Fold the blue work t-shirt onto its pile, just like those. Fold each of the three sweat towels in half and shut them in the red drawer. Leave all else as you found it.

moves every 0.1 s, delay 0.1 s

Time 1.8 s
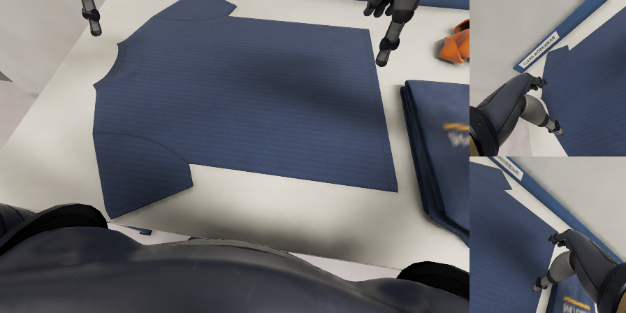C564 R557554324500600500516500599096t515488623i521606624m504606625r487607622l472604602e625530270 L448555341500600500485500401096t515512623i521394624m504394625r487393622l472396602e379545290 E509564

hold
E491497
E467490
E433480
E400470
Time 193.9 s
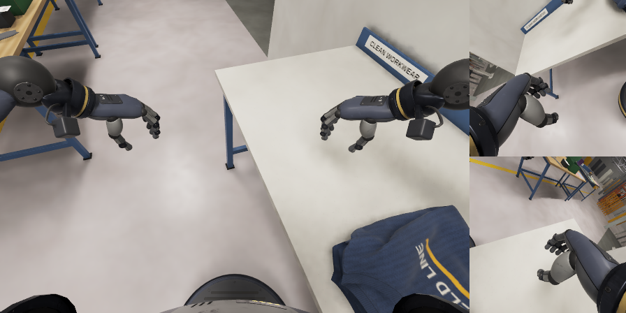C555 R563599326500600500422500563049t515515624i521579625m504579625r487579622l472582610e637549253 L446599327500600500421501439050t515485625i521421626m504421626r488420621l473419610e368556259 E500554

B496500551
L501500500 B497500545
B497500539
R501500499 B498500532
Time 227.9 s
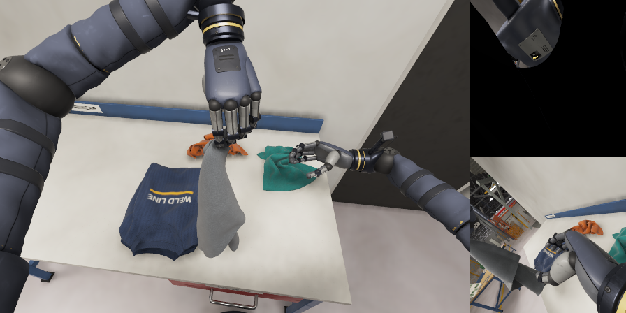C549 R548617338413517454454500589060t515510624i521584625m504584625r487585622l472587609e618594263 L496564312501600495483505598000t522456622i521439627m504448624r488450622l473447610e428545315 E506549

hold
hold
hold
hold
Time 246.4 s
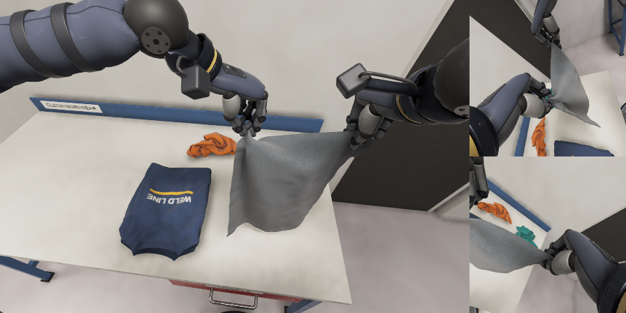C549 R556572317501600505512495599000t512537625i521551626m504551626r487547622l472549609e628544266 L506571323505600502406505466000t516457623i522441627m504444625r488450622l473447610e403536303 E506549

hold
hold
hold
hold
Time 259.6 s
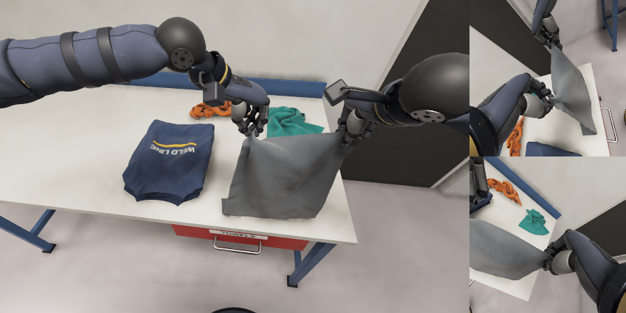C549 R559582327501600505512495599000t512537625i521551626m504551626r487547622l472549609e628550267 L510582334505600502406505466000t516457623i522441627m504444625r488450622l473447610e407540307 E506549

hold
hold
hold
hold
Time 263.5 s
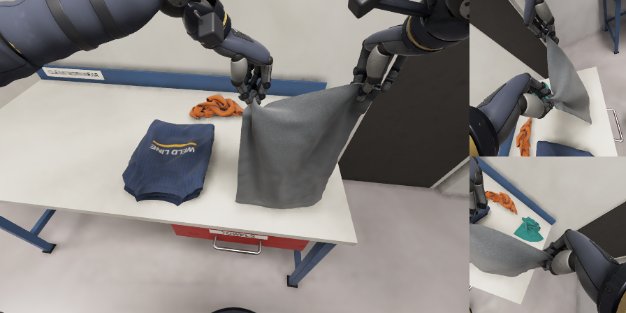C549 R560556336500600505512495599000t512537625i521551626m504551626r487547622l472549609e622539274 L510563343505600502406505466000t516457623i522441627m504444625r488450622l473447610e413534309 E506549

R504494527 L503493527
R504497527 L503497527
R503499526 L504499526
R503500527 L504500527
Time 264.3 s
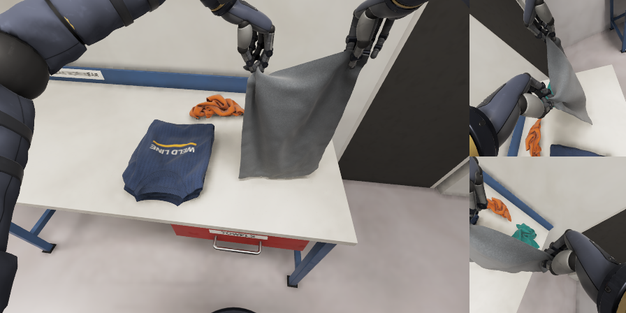C549 R563553360500600504512496599000t512537625i521551626m504551626r487547622l472549609e613539283 L513560367505600501406505467000t516457623i522441627m504444625r488450622l473447610e429535314 E506549

R503500527 L504500528
R503501527e487496510 L504501527
R503502527 L503503526
R503504525 L503505525
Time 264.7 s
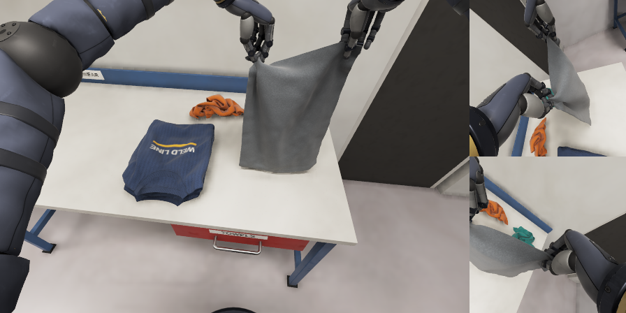C549 R565554371500600504512496599000t512537625i521551626m504551626r487547622l472549609e608538287 L514560378505600501406505467000t516457623i522441627m504444625r488450622l473447610e438535315 E506549

R503507522 L503506522
R502506516 L502505516
R501503510 L501504510
R501501504 L500502505
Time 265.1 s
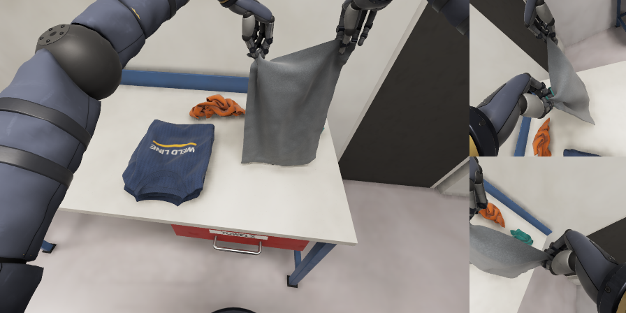C549 R566556381500600504512496599000t512537625i521551626m504551626r487547622l472549609e603538291 L516563387505600501406505467000t516457623i522441627m504444625r488450622l473447610e451536315 E506549

hold
hold
hold
hold
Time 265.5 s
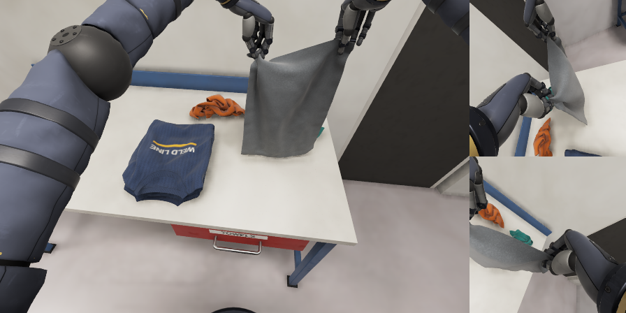C549 R566556382500600505512495599000t512537625i521551626m504551626r487547622l472549609e603539292 L516563388505600502406505467000t516457623i522441627m504444625r488450622l473447610e454536316 E506549

R500502499 L500502499
R499506497 L500505497
R499510495 L499510495
R499513493 L498514493
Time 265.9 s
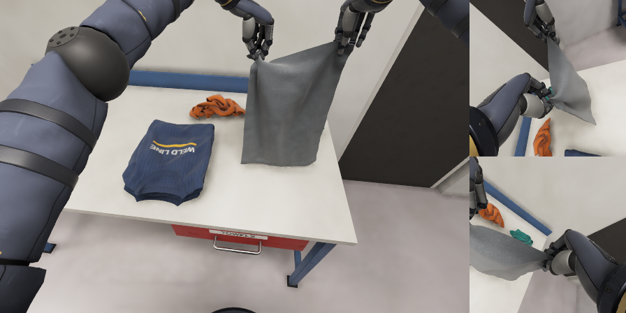C549 R566558382500600505512495599000t512537625i521551626m504551626r487547622l472549609e603540291 L516564388505600502406505466000t516457623i522441627m504444625r488450622l473447610e452537316 E506549

R499515491 L499515491
R498515490500501500500 L499515490
R499514488 L499514489e482505501
R499514487 L498513487
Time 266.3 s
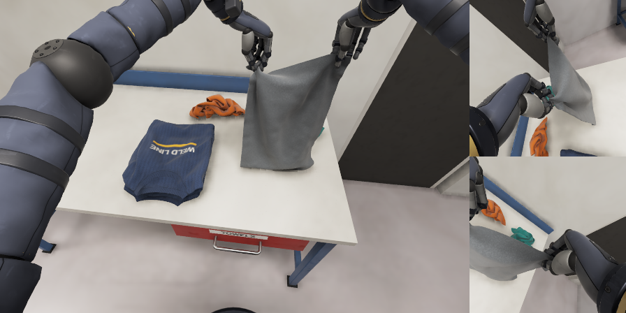C549 R565565377501600505513495599000t512537625i521551626m504551626r487547622l472549609e608544288 L515572384505600502406505466000t516457623i522441627m504444625r488450622l473447610e441542317 E506549

R499513486 L498512486
R497512485e511503491 L498512485
R498512485 L498512485
R498511484 L497512484
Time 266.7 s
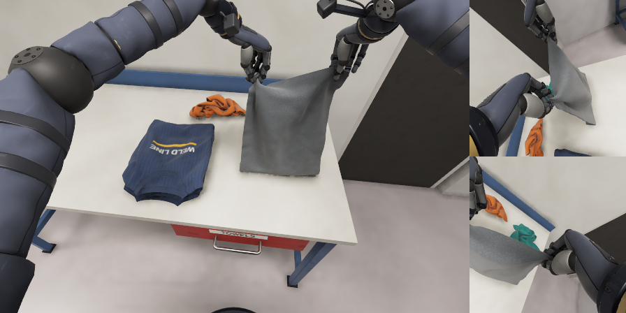C549 R565571371501600505513494599000t512537625i521551626m504551626r487547622l472549609e613546285 L515577378505600502406505466000t516457623i522441627m504444625r488450622l473447610e433544316 E506549

R498511484 L497511484
R498511484 L498511484
R498511485 L498512485
R498512485 L498513485
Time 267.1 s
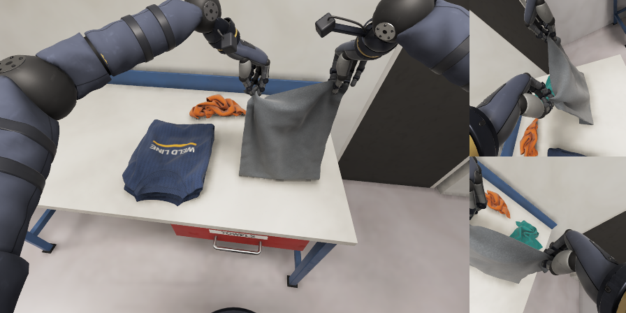C549 R564575365501600505513495599000t512537625i521551626m504551626r487547622l472549609e616548282 L514582372505600502406505466000t516457623i522441627m504444625r488450622l473447610e428546315 E506549

R498513485 L498512485
R498513485 L498512485
R498512486 L498512486e490500497
R498512486 L498513486
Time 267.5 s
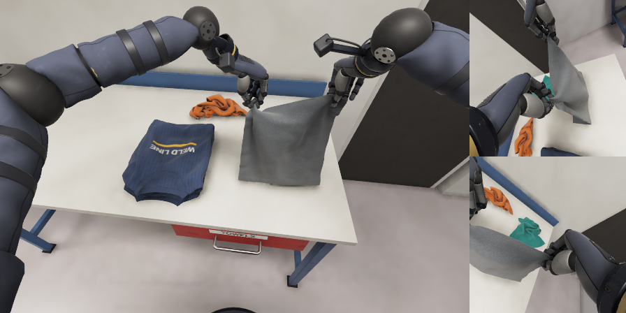C549 R563581358501600505513495599000t512537625i521551626m504551626r487547622l472549609e620552279 L513588365505600502406505466000t516457623i522441627m504444625r488450622l473447610e421548314 E506549

R499513486 L498512486
R498513486 L499513485
R498513486 L498513486
R498513486e506501493 L498513486
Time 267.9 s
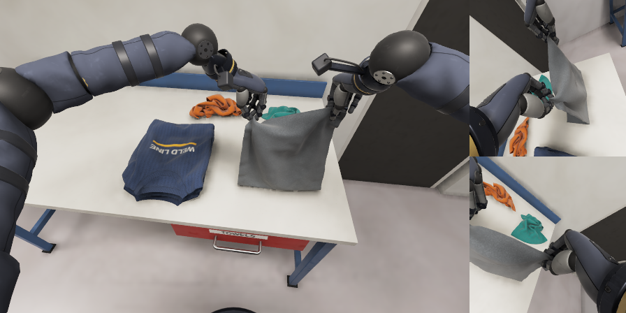C549 R562586352501600505513495599000t512537625i521551626m504551626r487547622l472549609e622554275 L512593358505600502406505466000t516457623i522441627m504444625r488450622l473447610e417549312 E506549

R498513486 L498513486
R498512486 L498513485
R498513485 L498512486
R499513486 L498513486
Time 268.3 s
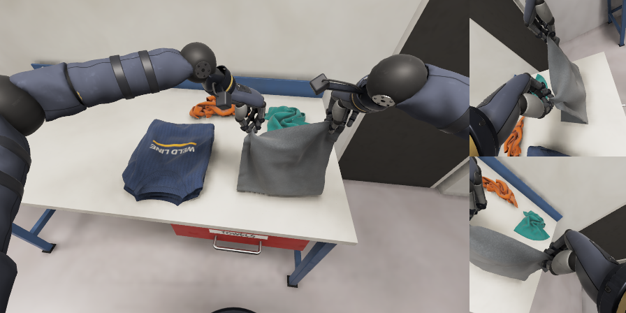C549 R561592346501600505513495599000t512537625i521551626m504551626r487547622l472549609e625556272 L511599352505600502406505466000t516457623i522441627m504444625r488450622l473447610e413551311 E506549

R499512486 L498513486
R498513486 L498513486
R498513486 L498512486
R498513485 L498513485
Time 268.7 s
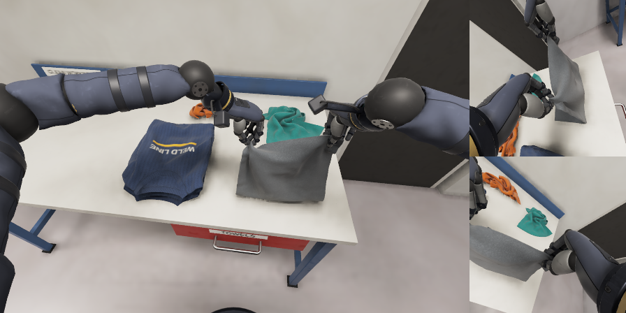C549 R561597340501600505513495599000t512537625i521551626m504551626r487547622l472549609e626557270 L510604347505600502406505466000t516457623i522441627m504444625r488450622l473447610e411553310 E506549

R498513485 L498513485e496500499
R498512486 L498513486
R498513486 L499512486
R498513486 L498513485
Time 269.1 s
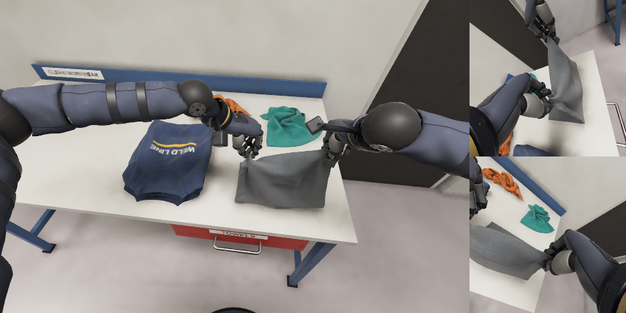C549 R560603334501600505513495599000t512538625i521551626m504551626r487547622l472549609e628560268 L510610341505600502406505466000t516457623i522441627m504444625r488450622l473447610e409554309 E506549

R498513486 L498512486
R498512486 L498513486
R498512486 L498513486
R499513486 L498512486
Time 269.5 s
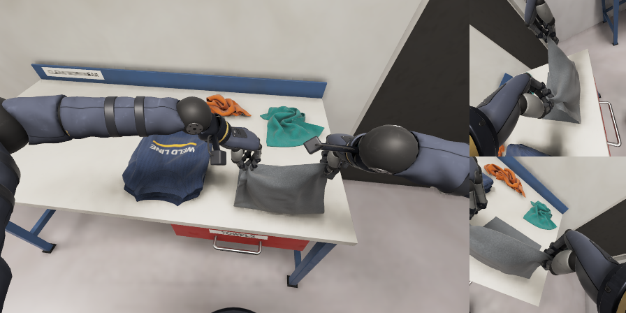C549 R559609328500600505513495599000t512538625i521551626m504551626r487547622l472549609e629563265 L509616334505600502406505466000t516457623i522441627m504444625r488450622l473447610e407557308 E506549

R499512486 L499512486
R498511487 L499511487
R498508491 L499508491
R499505494 L499505494
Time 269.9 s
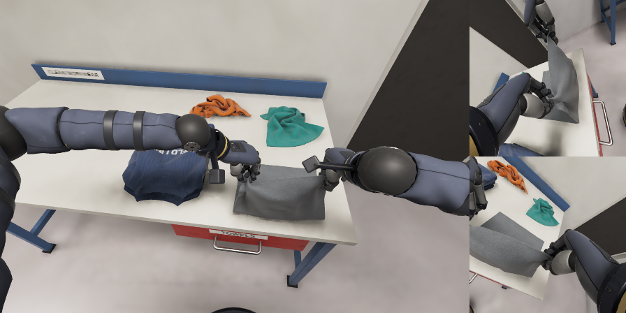C549 R558615322500600505513495599000t512538625i521551626m504551626r487547622l472549609e630566263 L508622328505600502406505466000t516457623i522441627m504444625r488450622l473447610e405561307 E506549

R500502497 L499503497
hold
hold
hold
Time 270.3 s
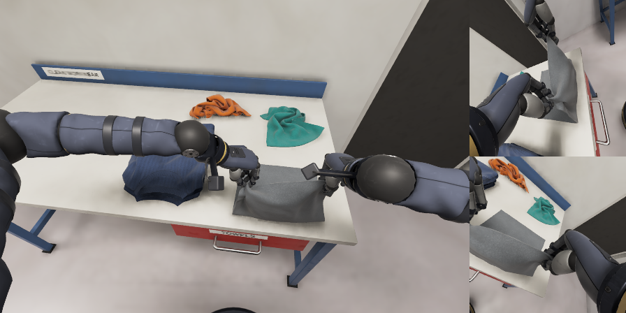C549 R558616320501600505513495599000t512538625i521551626m504551626r487547622l472549609e630566262 L508623327505600502406505466000t516457623i522441627m504444625r488450622l473447610e405561307 E506549

hold
hold
R501501503 L501500503
R502502507498500500500 L502501506499499500500
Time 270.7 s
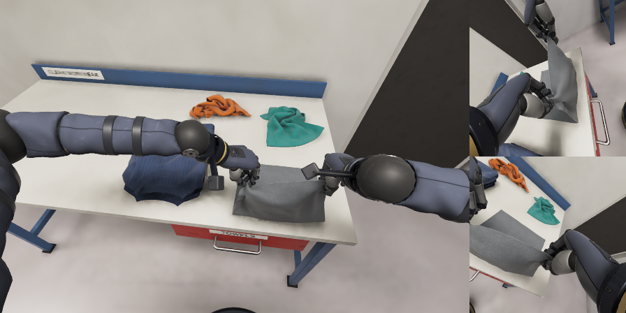C549 R558616321501600505513495599000t512538625i521551626m504551626r487547622l472549609e630566262 L508623327505600502406505466000t516457623i522441627m504444625r488450622l473447610e405561307 E506549

R503503513496500500500 L503502510
R504504518496499500500e498496506 L503504513499499500500
R504505520496499501500e495496508 L503505516498498500500
R504506520495500501500 L504506517
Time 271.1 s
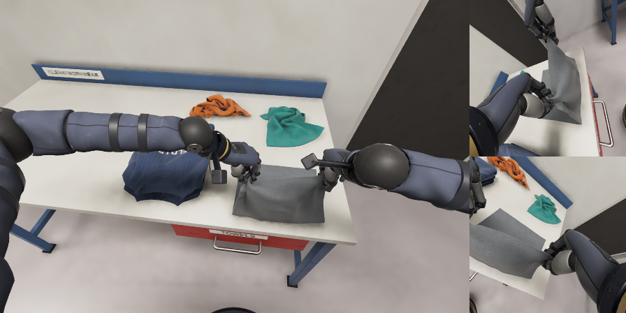C549 R560617327500600500513500599000t512537625i521551626m504551626r487547622l472549609e628565265 L509624332505600500407504465000t516457623i522441627m504444625r488450622l473447610e408562308 E506549

R505507519494500501500 L504506517499499501500
R505507519495500501500 L504506516499498501500
R505508519495500500500 L504507516498498500500
R504509519495500500500 L504508515498498500500
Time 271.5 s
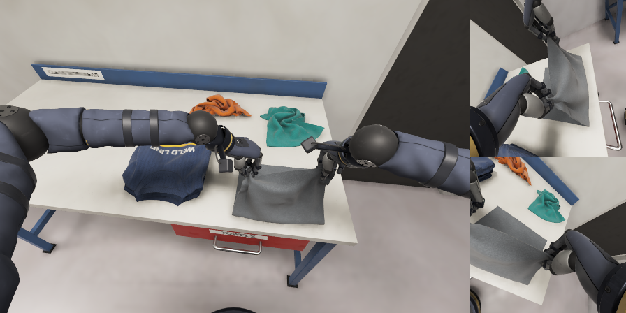C549 R562621335499600491513509599000t512537625i521551626m504551626r487547622l472549609e626566269 L511627339504600498407503462000t516457623i522441627m504444625r488450622l473447610e412563310 E506549

R504510519495500501500 L503509515499498500500e510502504
R504511518495500501500 L504509515499498500500
R505512517495500501500 L504509515499497500500
R505513517496500500500 L504510514498497500500
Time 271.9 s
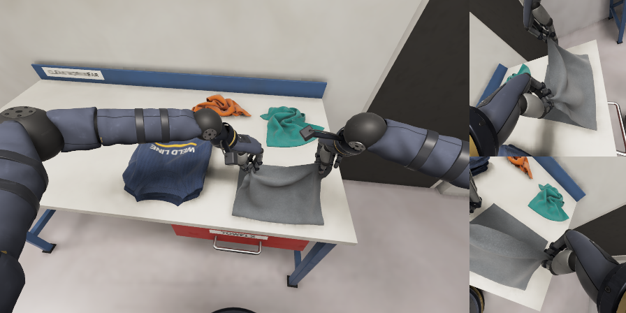C549 R564626343498599483512517598000t512537625i521551626m504551626r487547622l472549609e622567274 L513631346504600495409501459000t516457623i522441627m504444625r488450622l473447610e417565312 E506549

R504513517496500500500 L503512514498498501500
R504514516495500501500 L503513513499498501500
R504515516495500501500 L503513513499497500500
R504515516496500500500 L503513513499497500500
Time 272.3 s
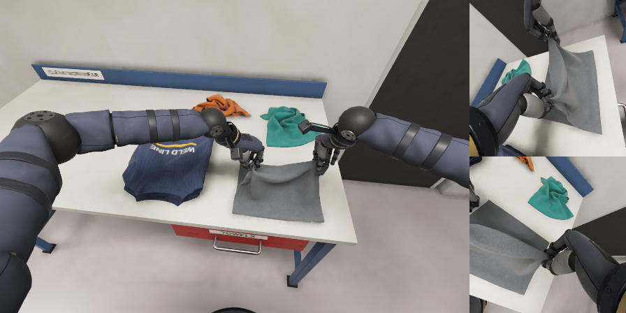C549 R565631349497597476512524596000t512537625i521551626m504551626r487547622l472549609e619569277 L514636351503600493410500457000t516457623i522441626m504444625r488450622l473447610e421568313 E506549

R504515515496500500500e488502512 L503513512499497500500
R503516514495501501500 L503513512499498500500
R503516513495501501500 L502513511498498501500
R503516513496500500500 L503513510
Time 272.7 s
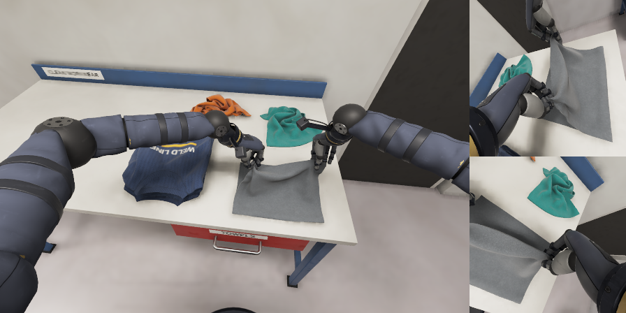C549 R567639356496595468512532594000t512537625i521551626m504551626r487547622l472549609e612572284 L516642357503600490412498453000t516457623i522441626m504444625r488450622l473447610e427573313 E506549

R504516513496500500500 L503514510499498500500
R503517512496500501500 L502515509499498500500
R503518511496500501500 L501515510499498500500
R503518511496500500500 L502516509499499501500
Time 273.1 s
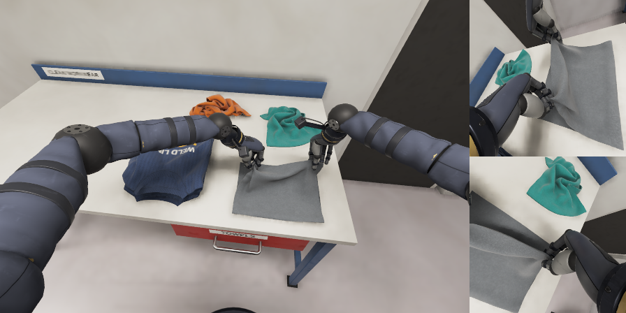C549 R569646361495592462511539592000t512537625i521551626m504551626r487547622l472549609e605575288 L517648362503599488413496451000t516457623i522441626m504444625r488450622l473447610e432577313 E506549

R503519511496500500500 L502516509499499501500
R502519510496500500500 L502517508498499500500e515508499
R502518509497500500500 L502516507499499500500
R502516508497500500500 L501514506499498500500
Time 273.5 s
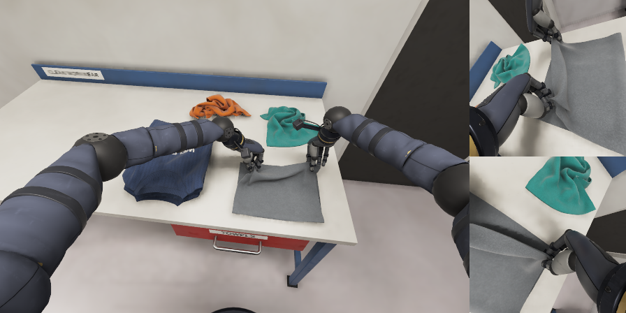C549 R570654366495589455511545589000t512537625i521551626m504550626r487547622l472549609e595579293 L517656365502599486414495450000t516457623i522441626m504444625r488450622l473447610e439581313 E506549

R502513506497500500500 L501511504
R501508504 L500507503
R500504501500500500500 L501503502
L500501501500500501500
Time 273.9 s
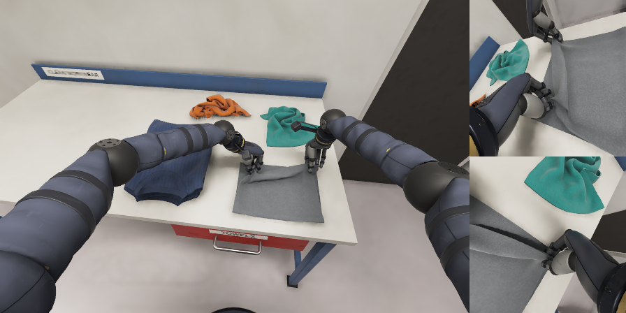C549 R570659368494588452511548587000t512537625i521551626m504550626r487547622l472549609e589581295 L518660367502599485415494448000t516457623i522441626m504444625r488450622l473447610e442584312 E506549

hold
hold
hold
hold
L500500501
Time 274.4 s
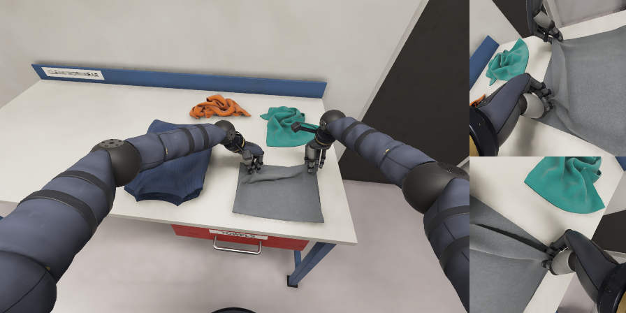C549 R570659368494588453511548587000t512537625i521551626m504550626r487547622l472549609e589581295 L518660367501599485415493448000t516457623i522441626m504444625r488450622l473447610e442584312 E506549

R500500501 L500501503500501499500
R501500501 L500502506500502499500
R500500501 L499502509500503500500
R500501501 L499501511500504500500
